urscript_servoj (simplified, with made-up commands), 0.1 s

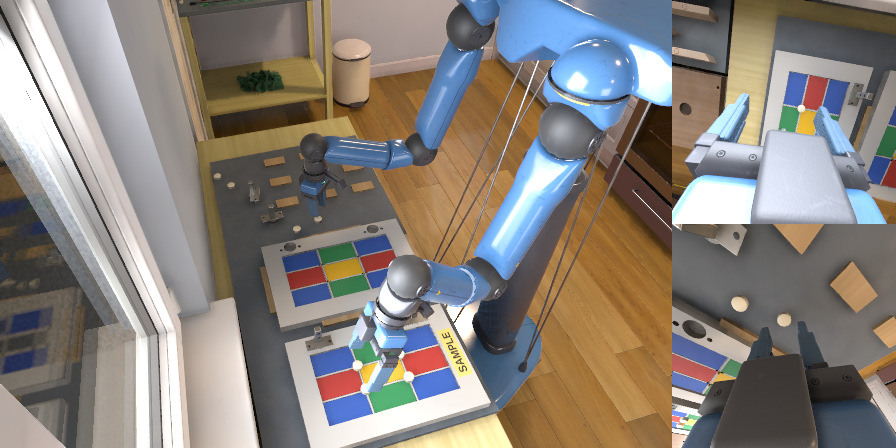R joints 0 8 102 0 -110 40, 480 -217 70, 0 0 -100, -64 -77 0, 38. L joints 22 18 118 1 -113 -22, 527 398 238, 37 14 -92, 3 -99 -14, 94. Torso joints 730. Base. Camera 701 870 1152, -17 -67 -72, -96 26 -1
right: servoj([0.0025, 0.1460, 1.7724, -0.0003, -1.9223, 0.6942])
right: rq_move(151)
left: servoj([0.3913, 0.3131, 2.0602, 0.0117, -1.9638, -0.3847])
left: rq_move(0)
set_torso([0.730])
set_base([0.000, 0.000, 0.0000])

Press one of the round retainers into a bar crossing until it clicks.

right: servoj([0.0019, 0.1414, 1.7556, -0.0007, -1.9000, 0.6941])
